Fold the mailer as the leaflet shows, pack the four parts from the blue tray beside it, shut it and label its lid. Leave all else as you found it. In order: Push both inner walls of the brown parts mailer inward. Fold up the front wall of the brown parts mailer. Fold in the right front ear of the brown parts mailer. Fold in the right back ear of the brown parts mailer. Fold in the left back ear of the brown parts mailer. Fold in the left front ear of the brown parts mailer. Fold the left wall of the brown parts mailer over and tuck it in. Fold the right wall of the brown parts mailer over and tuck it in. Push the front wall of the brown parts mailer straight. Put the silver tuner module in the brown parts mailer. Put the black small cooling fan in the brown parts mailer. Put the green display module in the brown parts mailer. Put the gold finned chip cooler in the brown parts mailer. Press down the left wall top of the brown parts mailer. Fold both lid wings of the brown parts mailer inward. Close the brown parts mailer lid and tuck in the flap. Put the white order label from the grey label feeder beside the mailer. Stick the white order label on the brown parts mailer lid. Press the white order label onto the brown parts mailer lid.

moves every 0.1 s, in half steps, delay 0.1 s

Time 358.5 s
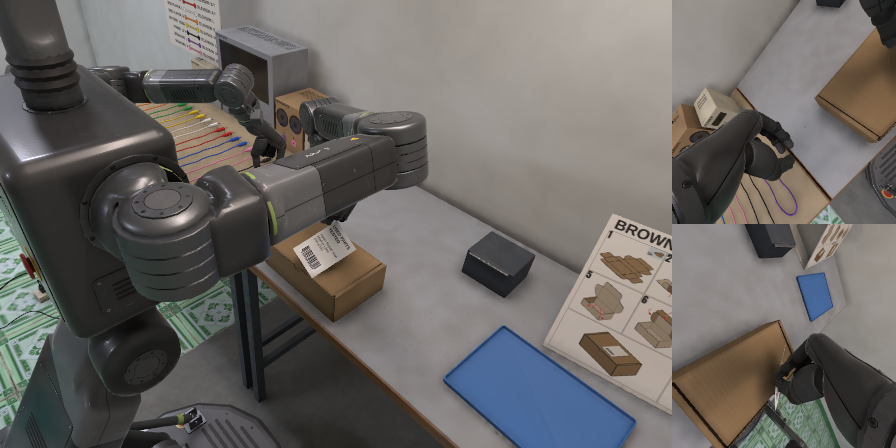C537 R506646444465592483586524454000t512538623i519548625m506544568r490541561l478540555e526573389 L465643486477597488415474454008t515465624i524442625m506442625r490459566l479461560e379599496

R498518514496500500500i500503500
R498518512496500500500i500503500
R498520512496500500500i500503500
R498520512494500500500i500503500
R498518512494500500500i500503500
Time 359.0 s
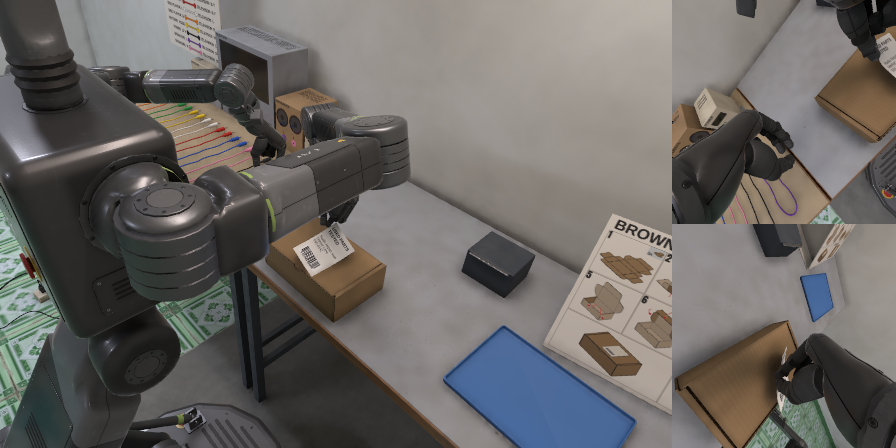C537 R505651448465591479585522453000t512538623i519548625m506544568r490541561l478540555e521577395 L465643486477597488415474454008t515465624i524442625m506442625r490459566l479461560e379599496

R498516510494500500500i500503500
R498518508494500500500i500503500e463534527
R498518508494500498500i500503500e461538525
R496520508494500498500i500503500e457536527
R498518508496500500500i500503500e457530531
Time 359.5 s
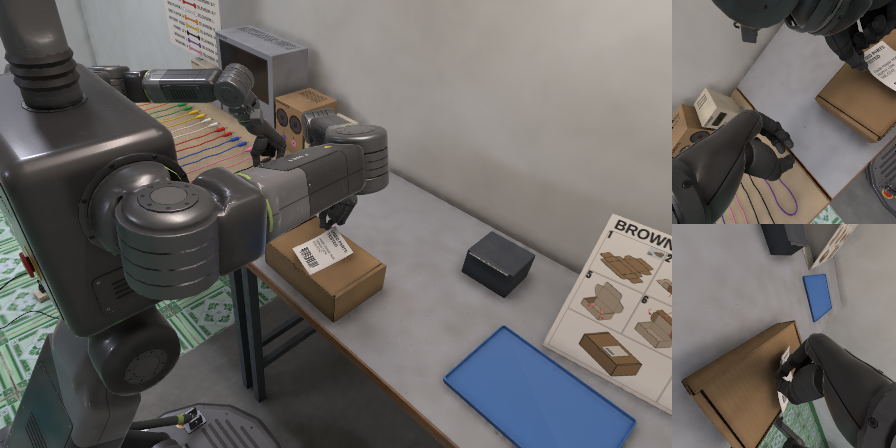C537 R505656452465590473585519451000t512538623i519548625m506544568r490541561l478540555e513585401 L465643486477597488415474454008t515465624i524442625m506442625r490459566l479461560e379598495

R498516508496500500500i500503500e455528527
R498510502496500500500i500503500
Ri500503500
Ri500503500
Ri500503500
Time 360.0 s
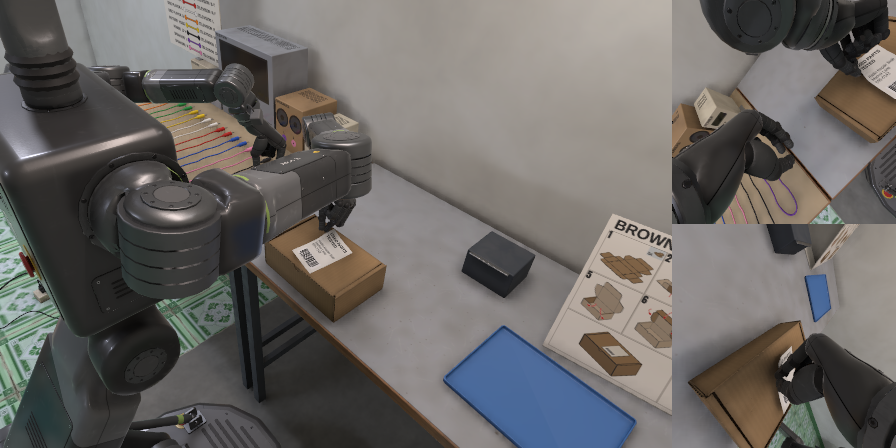C537 R505659454465589470585517451000t512538623i519548625m506544568r490541561l478540555e509588403 L465643486477597488415474454008t515465624i524442625m506442625r490459566l479461560e379598495

Ri500503500
Ri500503500
Ri500503500
R500498492i500503500
Ri500503500
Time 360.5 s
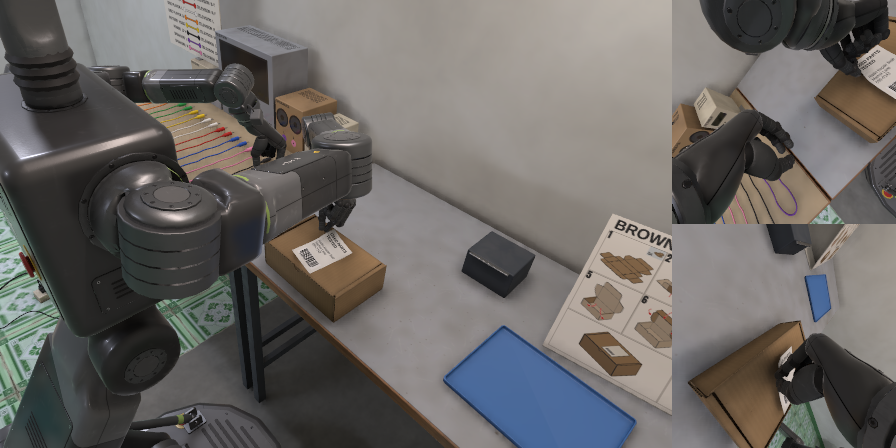C537 R505659454465589470585517451000t512538623i519548625m506544568r490541561l478540555e509588403 L465643486477597488415474454008t515465624i524442625m506442625r490459566l479461560e379598495

Ri500503500
Ri500503500
Ri500503500
R498498496500498500500i500503500
R498498498500492500500i500503500
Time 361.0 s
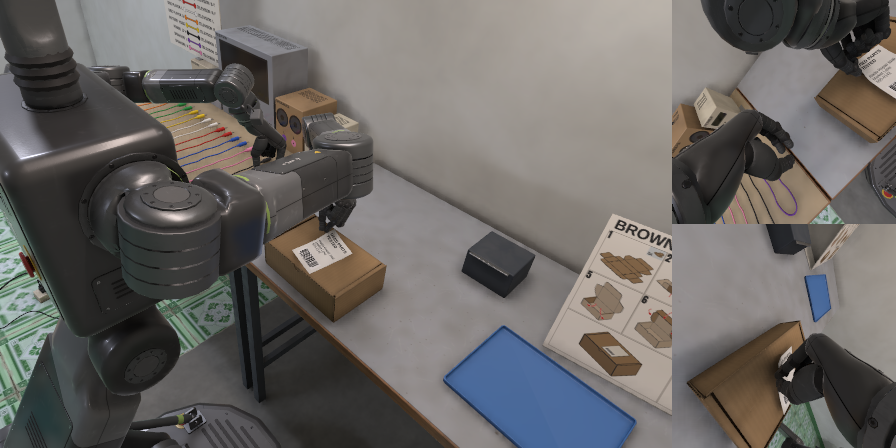C537 R505658453465589470585517451000t512538623i519548625m506544568r490541561l478540555e509588403 L465643486477597488415474454008t515465624i524442625m506442625r490459566l479461560e379598495

R496498500500488500500i500503500e476512514
R496500500502486500500i500503500
R496500500502486500500i500503500
R500498500500488500500i500503500
R498498500500488500500i500504500
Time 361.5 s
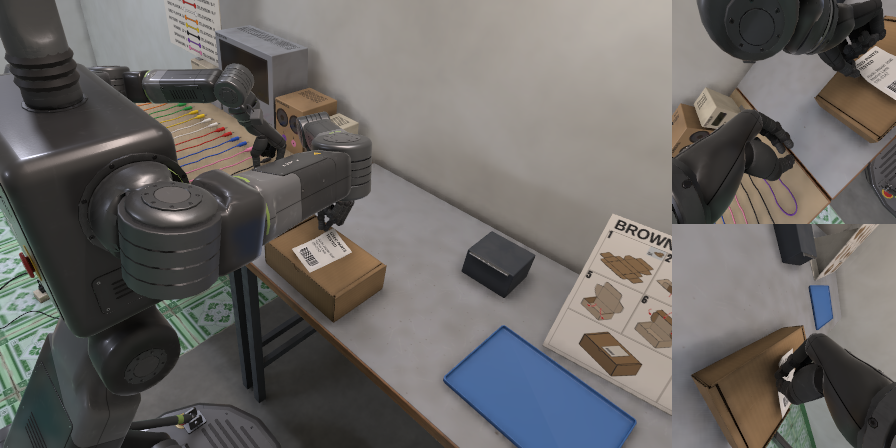C537 R504658455468589467590518461000t512538623i519548625m506544568r490541561l478540555e509589403 L465643486477597488415474454008t515465624i524442625m506442625r490459566l479461560e379598495

R498498500500486500500i500504500e480510508
R498498500500488500500i500503500
Ri500503500
Ri500503500
Ri500503500
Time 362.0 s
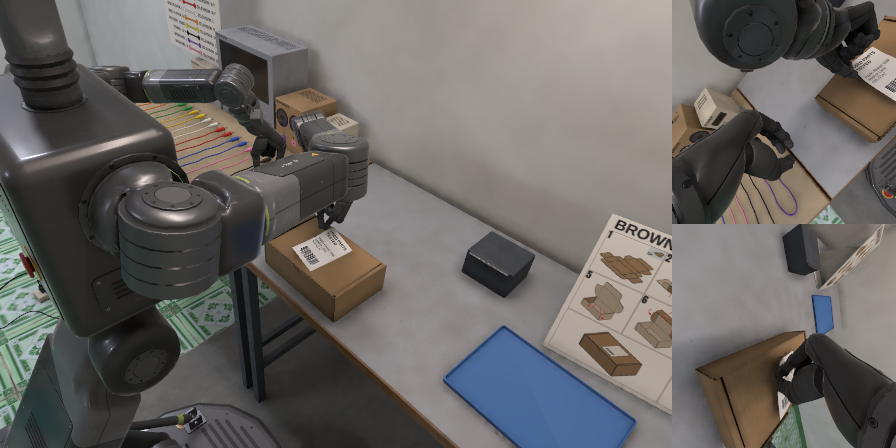C537 R504658456471589464593518468000t512538623i519548625m506544568r490541561l478540555e508590404 L465643486477597488415474454008t515465624i524442625m506442625r490459566l479461560e379598495

Ri500503500
Ri500503500 L498504480502504496500
R498502496i500503500 L493512448506508486500
R496504498i500503500 L488518418510512476500
R494504498i500503500 L486520406509514472500
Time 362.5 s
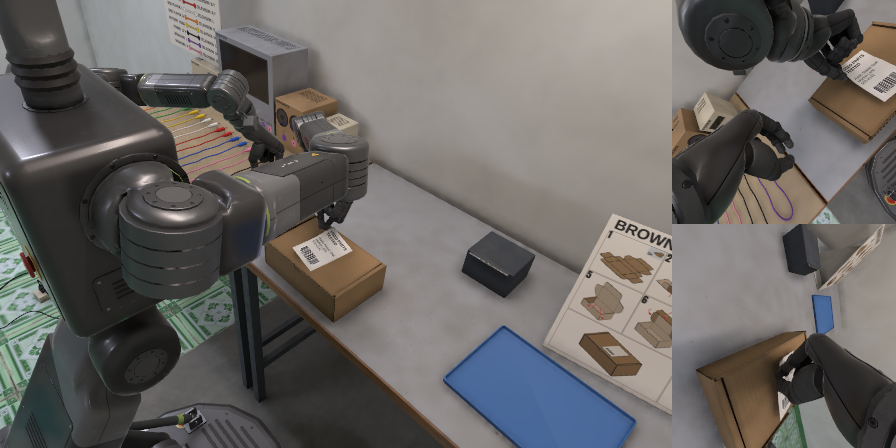C537 R504659456471589464593518468000t512538623i519548625m506544568r490541561l478540555e507590404 L465645478486599493411484458008t515465624i524442625m506442625r490459566l479461560e375601494

R494504498i500503500 L488522404509516472500
R496506498i500503500 L492522408509514472500
R498506498i500503500 L506522410509514472500
R498504498i500503500 L524520417507514474500e506542482
R496504498i500503500 L543520429508512478500e526546481
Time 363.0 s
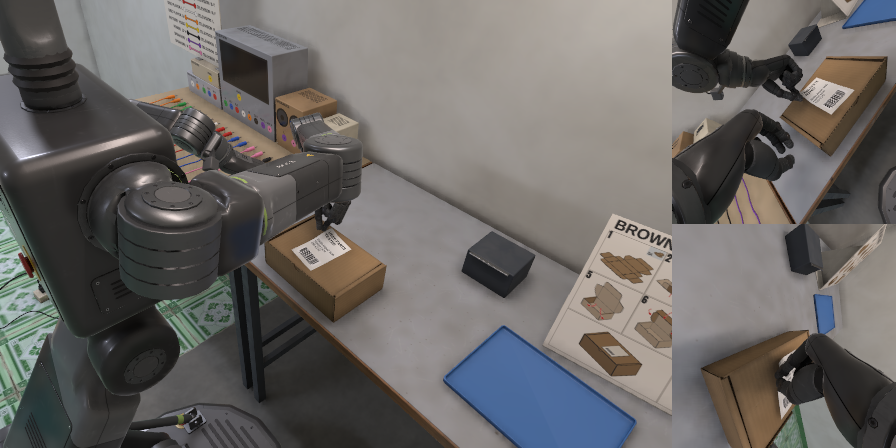C537 R503660457471589464593518468000t512538623i519548625m506544568r490541561l478540555e505591405 L466650456510599501405510469008t515465624i524442625m506442625r490459566l479461560e372611489

R496504498i500503500 L557518445506510480500e536544481
R496504498i500503500 L565516455506508482500e542542481
Ri500503500 L567516461506508484500e544536481
Ri500503500 L569514461506508486500
Ri500503500 L569514461506508484500
